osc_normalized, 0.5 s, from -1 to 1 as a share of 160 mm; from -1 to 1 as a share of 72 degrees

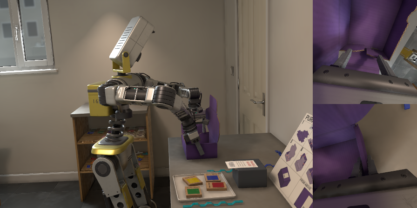R 434 -49 36, 36 10 -93, 23 -97 -1, 16. L 384 166 82, 2 -1 -100, -97 -23 -2, 76. Base. Camera 613 -1615 565, -24 96 -18, 97 23 -6

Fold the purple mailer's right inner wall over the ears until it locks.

[0.037, 0.003, -0.061, 0.032, -0.116, 0.000, 0.85, 0.000, 0.000, 0.000, 0.000, 0.000, 0.000, -0.40, 0.000, 0.000, 0.000]
